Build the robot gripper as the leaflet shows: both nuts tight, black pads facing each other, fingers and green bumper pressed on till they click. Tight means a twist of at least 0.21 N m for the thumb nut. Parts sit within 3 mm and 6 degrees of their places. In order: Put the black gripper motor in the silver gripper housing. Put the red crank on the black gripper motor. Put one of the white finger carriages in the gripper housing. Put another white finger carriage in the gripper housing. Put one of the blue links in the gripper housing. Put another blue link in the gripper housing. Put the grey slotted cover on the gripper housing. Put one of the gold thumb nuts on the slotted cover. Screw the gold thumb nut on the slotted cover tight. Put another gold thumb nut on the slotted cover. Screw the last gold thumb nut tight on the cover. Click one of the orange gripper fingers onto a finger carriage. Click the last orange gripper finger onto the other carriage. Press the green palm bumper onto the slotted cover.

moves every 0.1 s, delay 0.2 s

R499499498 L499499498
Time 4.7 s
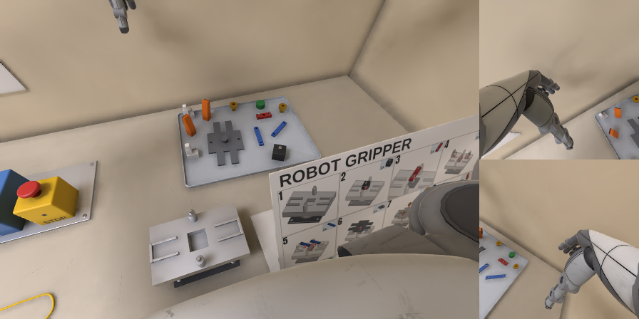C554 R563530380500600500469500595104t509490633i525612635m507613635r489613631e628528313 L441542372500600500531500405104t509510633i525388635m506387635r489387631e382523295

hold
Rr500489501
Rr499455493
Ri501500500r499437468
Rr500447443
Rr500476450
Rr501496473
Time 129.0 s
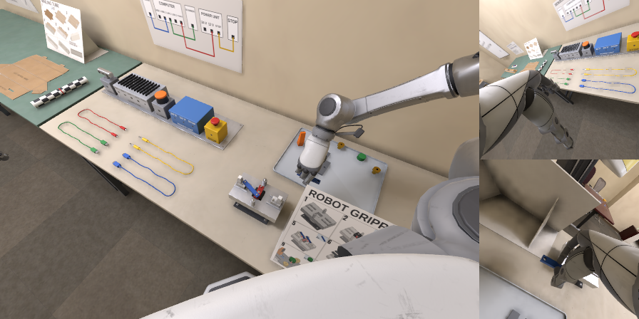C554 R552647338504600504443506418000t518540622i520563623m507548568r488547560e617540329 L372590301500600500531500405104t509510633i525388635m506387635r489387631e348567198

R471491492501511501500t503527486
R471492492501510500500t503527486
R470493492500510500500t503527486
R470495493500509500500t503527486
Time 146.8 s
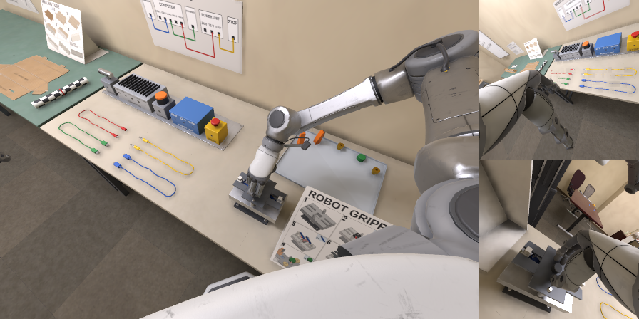C554 R516653332496600498446496416031t515527633i525574635m506574635r489544571e597555343 L372591301500600500531500405104t509510633i525388635m506387635r489387631e348568197

R502489499
R506483501500501500500
R517482504500504500500
R531485507500508500500t499496500i500504500m500504500
R547490511500513500500i500505500m500505500
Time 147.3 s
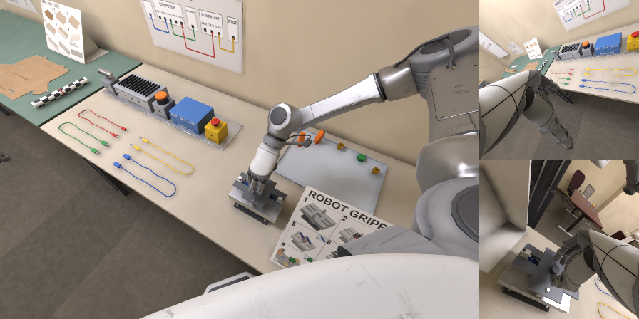C554 R518648332496600498445496417031t515527633i525574635m506574635r489543571e601551341 L372591301500600500531500405104t509510633i525388635m506387635r489387631e349568197

R559496514500518500500
R565501515500523499500
R566504516500526499500
R566506517500528499500
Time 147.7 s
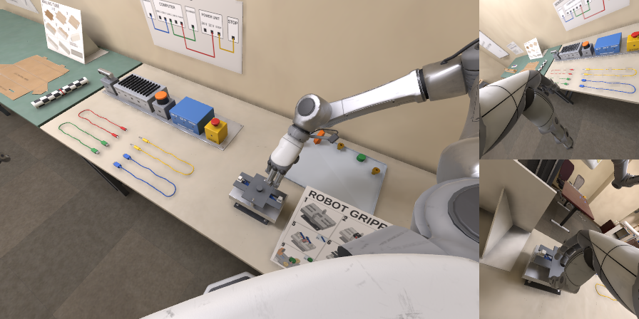C554 R538645338495600499428496431039t514524633i525579635m506579635r489543571e620545326 L372591301500600500531500405104t509510633i525388635m506387635r489387631e348568197

R566507517500530499500
R566508517500532499500
R566510517500532499500
R566512516501532498500
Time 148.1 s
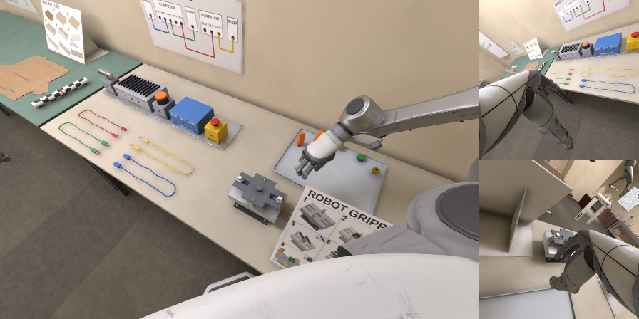C554 R565648345496600500406496467040t514523633i525579635m506579635r489543571e634541309 L372591301500600500531500405104t509510633i525388635m506387635r489387631e348568198

R565514516501532498500
R564516517501531499500e507499485
R564518517500530499500e504501491
R563518517500528498500
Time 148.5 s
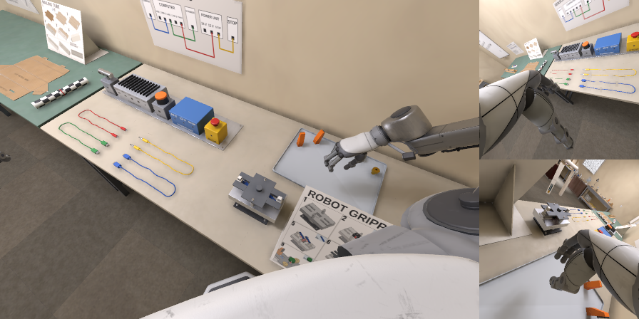C554 R593653353498600500401498513040t514523633i525579635m506579635r489543571e639539299 L372591301500600500531500405104t509510633i525388635m506387635r489387631e348568198

R563519516500526498500
R559519515501522499500
R554519514501518499500
R544518512501514499500
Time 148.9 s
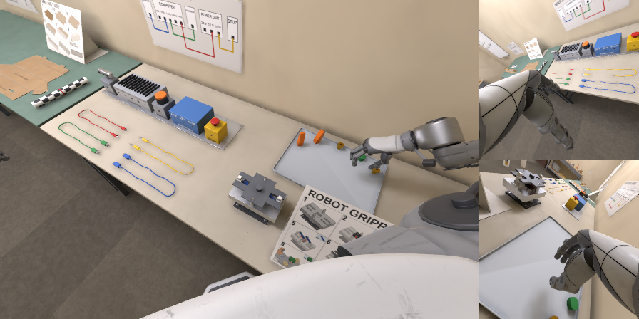C554 R620660360499600499413499550040t514523633i525579635m506579635r489543571e640543298 L372591301500600500531500405104t509510633i525388635m506387635r489387631e348568198

R531517509500509499500
R517514505500505499500
R506510502
R501506500
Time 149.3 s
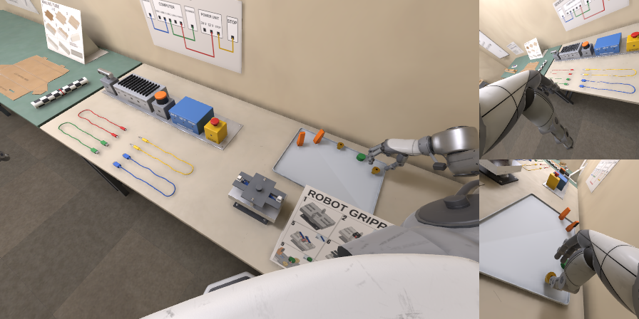C554 R637667365499600500424499564040t514523633i525579635m506579635r489543571e639552300 L372591301500600500531500405104t509510633i525388635m506387635r489387631e347568198

hold
hold
hold
hold
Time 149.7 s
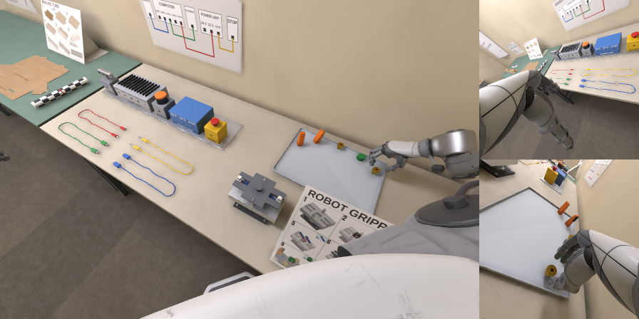C554 R638670365500600500424500565040t514523633i525579635m506579635r489543571e639554300 L372591301500600500531500405104t509510633i525388635m506387635r489387631e348568198

R499499499
hold
R498499499
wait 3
R500505498
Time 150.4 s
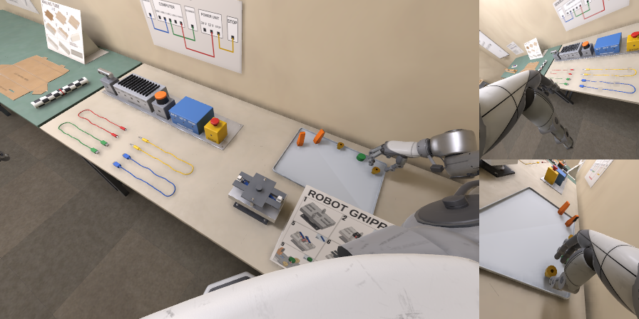C554 R638670365500600500424500565040t514523633i525579635m506579635r489543571e639553300 L372591301500600500531500405104t509510633i525388635m506387635r489387631e348568198

R500512498
R500514499
R500511499m500499500
R500506499t501504500i500496500m500495500
R499502498t501507500i500493500m500492500
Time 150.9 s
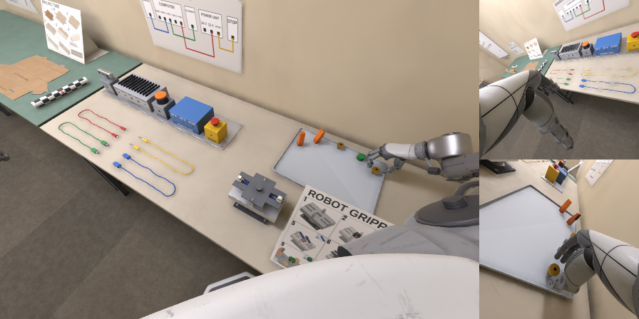C554 R638675365499600500424500565040t514523633i525579635m506579635r489543571e638558301 L372591301500600500531500405104t509510633i525388635m506387635r489387631e348568198

R499500499t502510501i500490500m500490500
Rt501509501i500490500m500495500
Rt500502500i500496500m500495500
Rt500505498m500497499
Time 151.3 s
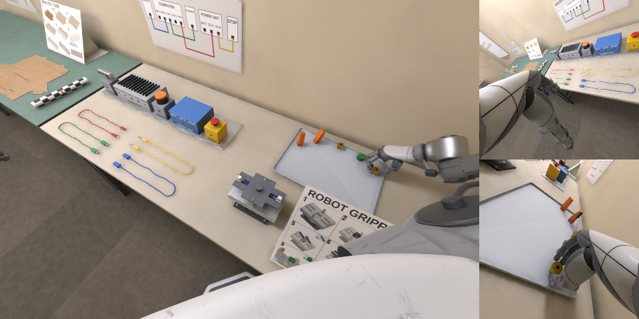C554 R638676365500600500424500565023t515531634i525571635m506570635r489543571e638559301 L372591301500600500531500405104t509510633i525388635m506387635r489387631e348568198

Rt502522492i498492497m500490496r500500498
Rt504535485i498484494m500485492r500500497
Rt505538482i497481492m499482491r500500497
Rt504537483i497479492m499481491r500500497
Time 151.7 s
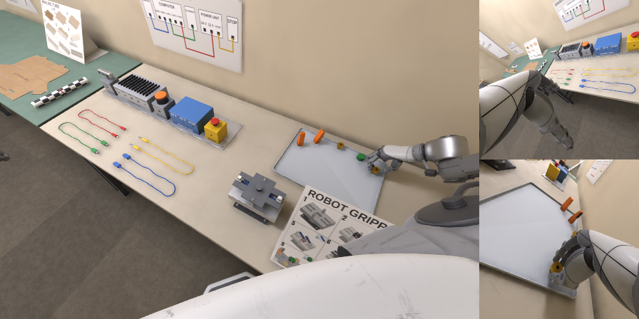C554 R638676365500600500424500565019t516534633i525569635m506568635r489543570e638559301 L372591301500600500531500405104t509510633i525388635m506387635r489387631e348568198

Rt504536483r500500497
Rt504536483r500500497
Rt504536484i496481493m500483492r500501497
Rt503534484r500501497
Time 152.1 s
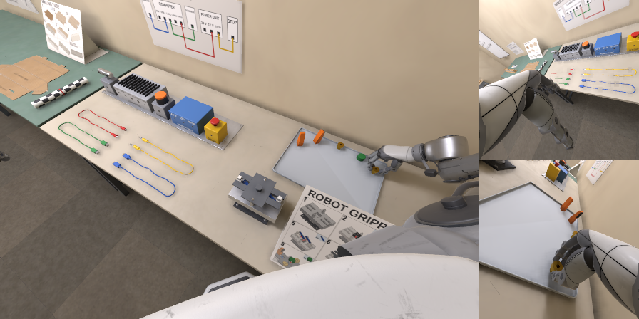C554 R638676365500600500424500565017t516535633i526568635m506567634r489543566e638559301 L372591301500600500531500405104t509510633i525388635m506387635r489387631e348568198

R500498499t503532486i497482494m500484493r500501497
Rt503531487i497483494m499485493r500501497
Rt503530488i497484494m499486494
Rt502528489i497485495r500501499
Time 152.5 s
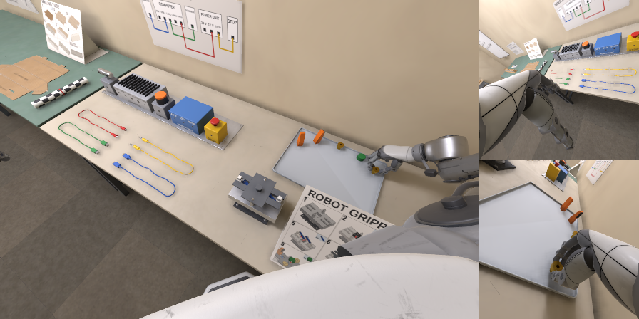C554 R638676365500600500424500565017t516534633i526569635m507567635r489545562e638559301 L372591301500600500531500405104t509510633i525388635m506387635r489387631e348568198

Rt502527490m500487495r500502499
Rt502526490
R498495499t502526490i497486495
R496489499500499500500t502526490m500488494
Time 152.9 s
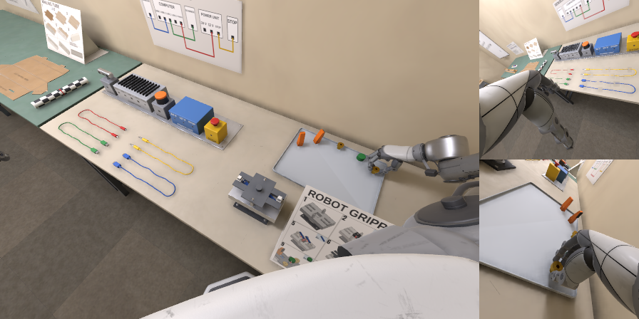C554 R638676365500600500424500565017t516534633i526569635m506567635r489547560e638559301 L372591301500600500531500405104t509510633i525388635m506387635r489387631e348568198

R487482499500494500500t502525490
R473479500500487500500t502526490i498485495m500487494
R458477501500478500500t502528489i498484494
R446476502500469500500t502529488m500486494
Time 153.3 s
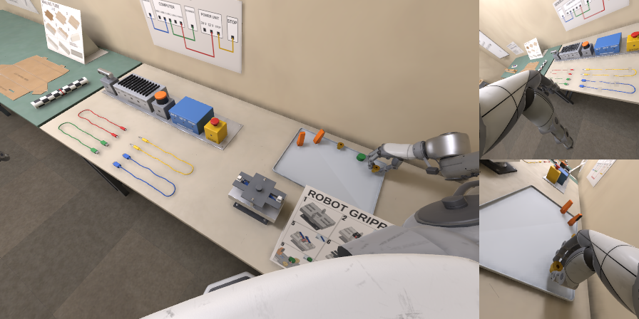C554 R634671365500600500420500561018t516534633i526569635m506567635r489547560e638553301 L372591301500600500531500405104t509510633i525388635m506387635r489387631e347568198

R440477503500462500500t502529488e488489522
R440479503499458500500t502529489e483495529 Le500499501
R443481503499456501500t502529489e480499532
R446482502499456501500t502528489
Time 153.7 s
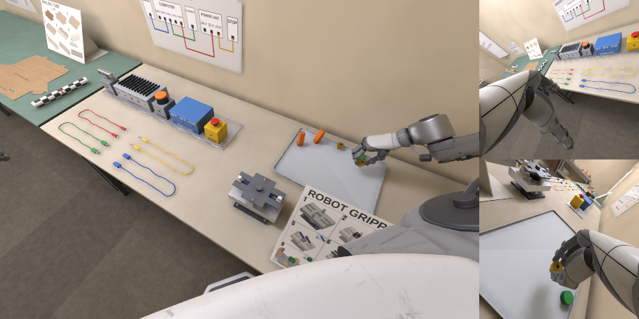C554 R612663367501600501402501518017t516534633i527568635m507567635r489547560e634549309 L372591301500600500531500405104t509510633i525388635m506387635r489387631e348568198

R449482502499456500500t502528489i496485495m499487494
R451484501498456500500t502527489
R452484499498456500500t502527489i497486495
R453485496499456500500t502527490
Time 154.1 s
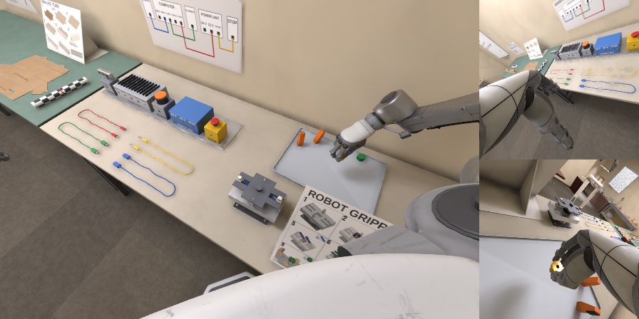C554 R590655368500600501410501456017t516534634i526568635m506567635r489547560e624549321 L372591301500600500531500405104t509510633i525388635m506387635r489387631e348568197

R455486492499456499500t502528489i497484494e464495533
R456487489499456499500t502528489e462493532
R456488486499456499500t502528489e461493530
R458489483499456499500t502529488
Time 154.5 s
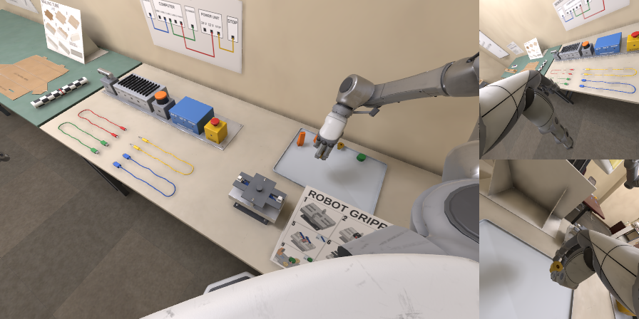C554 R571650366500600501454501411017t516534633i526569635m506567635r489547560e611547334 L372591301500600500531500405104t509510633i525388635m506387635r489387631e348568197

R459489480499456499500t502529488m500486494
R460491476499456499500t502529488i498483494
R461492473499456499500t502529488
R462492470499456499500t502529488e455491520
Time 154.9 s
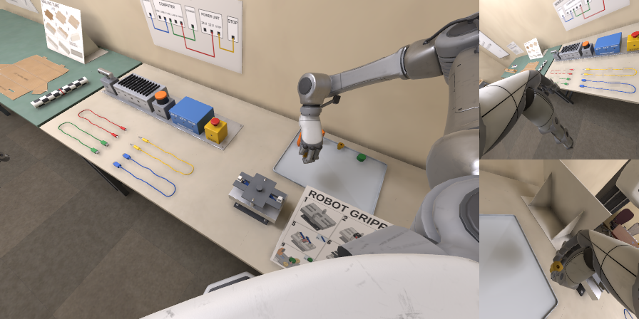C554 R554646358500600501516501401017t516534633i525569635m506567635r489547560e597543343 L372591301500600500531500405104t509510633i525388635m506387635r489387631e348568197

R461492468499456499500t502529488i497484494e451491519
R461492466500456499500t502528488m500487494e447492517
R458492464500456500500t501528489e442494515
R456493462499457500500t501528489e434497512
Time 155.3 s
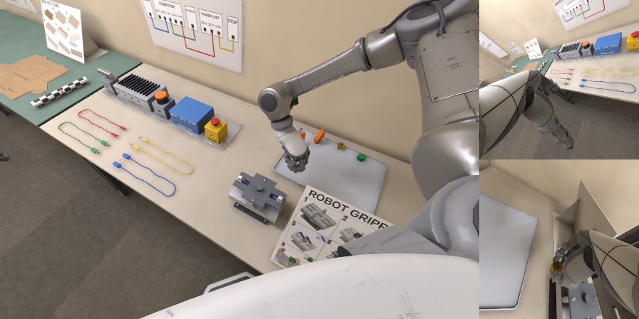C554 R538643346501600501572500430017t516534633i526568635m506567635r489547560e577539351 L372591301500600500531500405104t509510633i525388635m506387635r489387631e348567197

R456495461499460499500t501528489
R458498463500466499500t501528489
R464503468500474500500t501528489
R474510476499482500500t501528489
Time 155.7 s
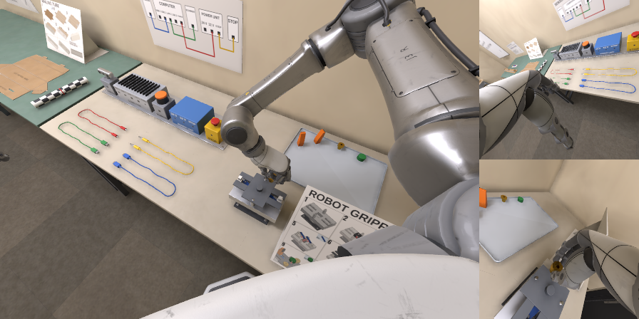C554 R520640331501600501599499484017t516534633i526568635m506567635r489547560e550538355 L372591301500600500531500405104t509510633i525388635m506387635r489387631e349567197

R486514485499490500500t501528489
R495513494t501528489
R500509498500499501500t501528489
R501505499t501528489
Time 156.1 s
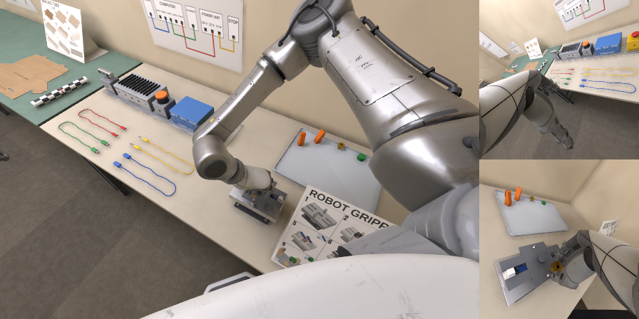C554 R510645322501600501600499507017t516534633i526568635m506567635r489547560e537544354 L372591301500600500531500405104t509510633i525388635m506387635r489387631e349567198

R501502499t501528489
Rt501528489
Rt501528489
Rt501528489
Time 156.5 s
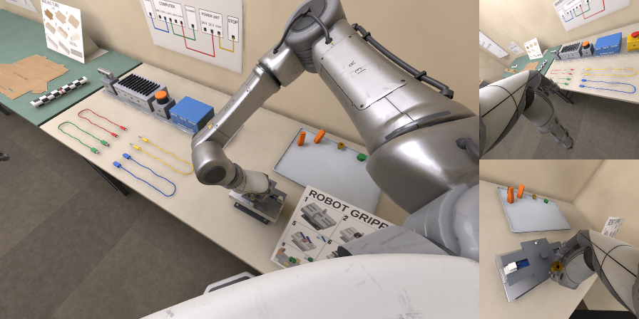C554 R509647322501600501600499508017t516534633i526568635m506567635r489547560e536545354 L372591301500600500531500405104t509510633i525388635m506387635r489387631e349567197

Rt501528489
Rt501528489
Rt501527489
R503500499t501527489
Rt501528489
Rt501528489
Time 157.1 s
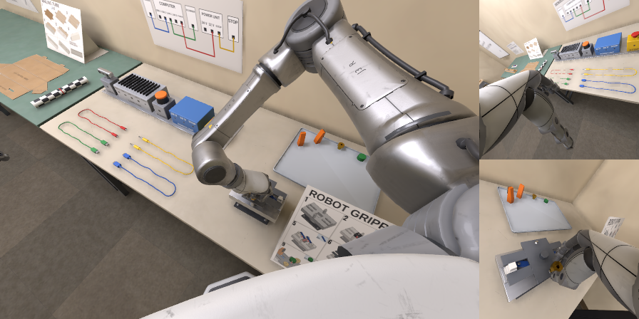C554 R510647322500600501600500508017t516534633i526568635m506567635r489547560e536545354 L372591301500600500531500405104t509510633i525388635m506387635r489387631e349567197

Rt501528489
Rt500528489
Rt500528489
R500501499501500498500t500528489
R500502498501500497500t500528489
R500502498t500528489
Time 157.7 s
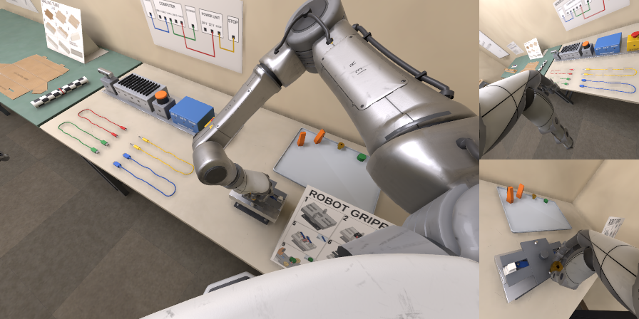C554 R510647322501600501600498508017t516534633i526568635m506567635r489547560e536545354 L372591301500600500531500405104t509510633i525388635m506387635r489387631e348567197

R501502499t500528489
R502502500t500528489
R502502499500502500500t500528489
R501501499500512500500t500528489
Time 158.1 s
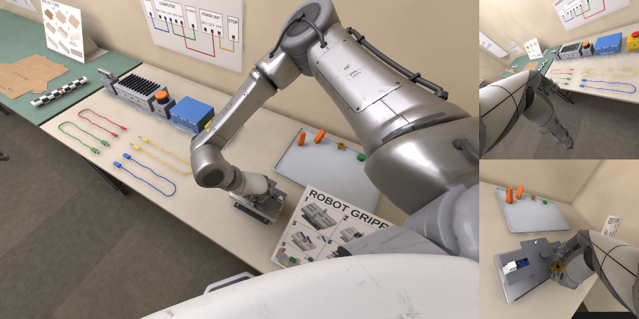C554 R510649322503600501600497508017t516534633i526568635m506567635r489547560e534547353 L372591301500600500531500405104t509510633i525388635m506387635r489387631e349567197

R501500500500525500500t500528489i497483494
R501500500500541501500t500528489
R501501500500553502500t500528489e542513503
R502501501500559502500t500528489
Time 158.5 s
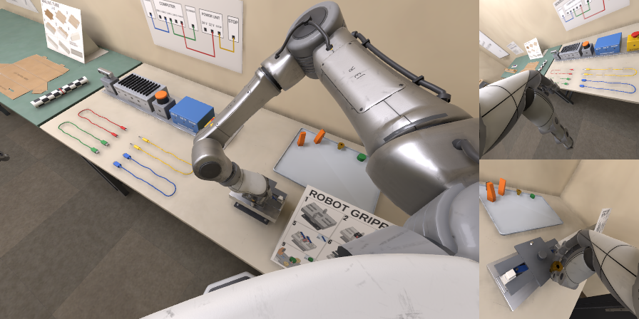C554 R510649322504600501596496474017t516534633i526568635m506567635r489547560e542550354 L372591301500600500531500405104t509510633i525388635m506387635r489387631e349567198

R502500501500560502500t500528489
R502500500501561502500t500528489
R502500500501560502500t500528489
R502500500501560501500t500528489m500488495e561502487
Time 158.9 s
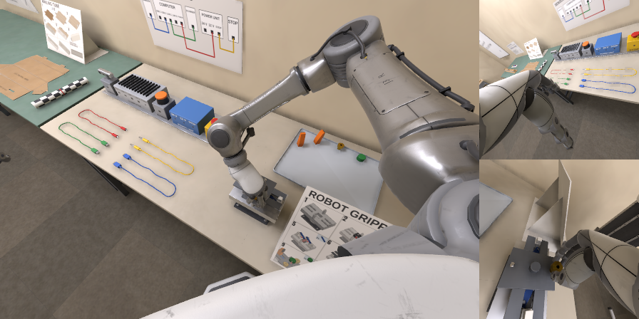C554 R510649322502600499543499410017t516534633i526568635m506567635r489547560e564555354 L372591301500600500531500405104t509510633i525388635m506387635r489387631e349568197

R502500500501559501500t500528489
R502500500501549501500t500528489
R502500500501535502500t500528489
R502499499500519502500t500528489
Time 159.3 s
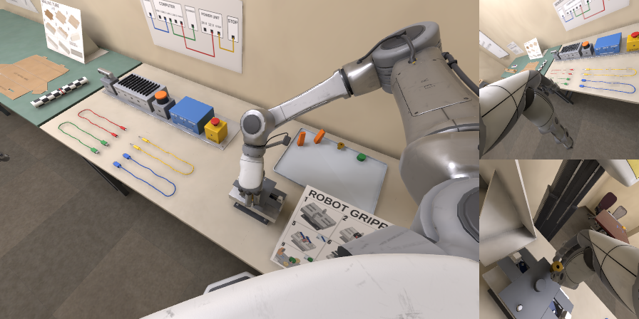C554 R510649322501600500464501407017t516534634i526568635m506567635r489547560e586554348 L372591301500600500531500405104t509510633i525388635m506387635r489387631e348568197

R502498500500507501500t500528489i497484494
Rt500527489
R501498499t500527490
Rt499527490
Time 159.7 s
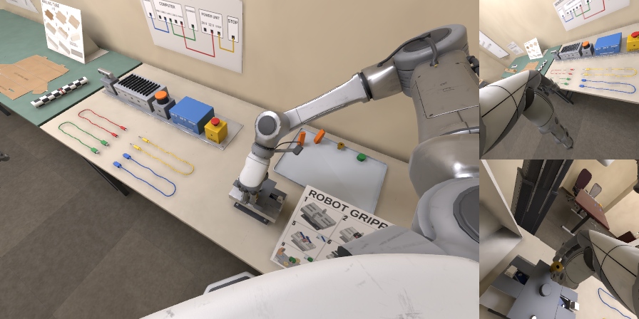C554 R510649322500600500449500414017t516534634i526568635m506567635r489547560e592554346 L372591301500600500531500405104t509510633i525388635m506387635r489387631e348568197

Rt500527490
Rt499521493i498488496m500491496
Rt500507498i499496499m500497499
Rt500499500i500501500m500501500
hold
Ri500501500
Rt500500499m500501500
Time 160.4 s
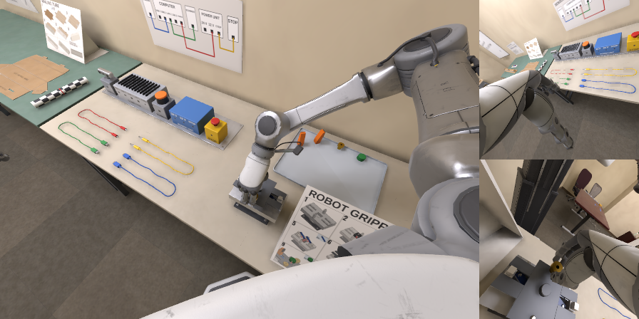C554 R510649322500600500449500414021t516532634i526570635m506569635r489547560e592554346 L372591301500600500531500405104t509510633i525388635m506387635r489387631e348568197

Rt500497500i500502500m500503500
Rt499494500i499505500m500505500r500498503
Rt499495501i499505500m500506500r500497507
Rt500498500i499503500m500503500r500497507
Ri500499500r500499506
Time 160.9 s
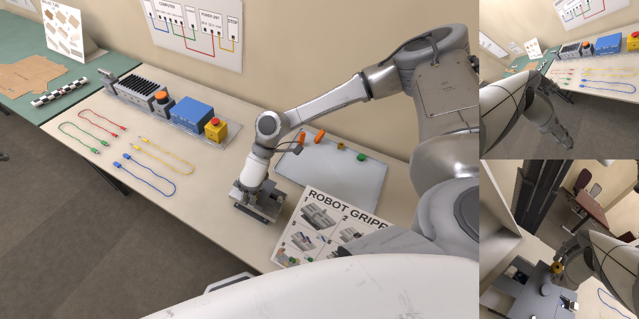C554 R510648322500600500449500414029t515528634i526574635m506573635r489546562e592554346 L372591301500600500531500405104t509510633i525388635m506387635r489387631e348568197

Rr500500505
R500499500
R493499503r500500502
R486499504
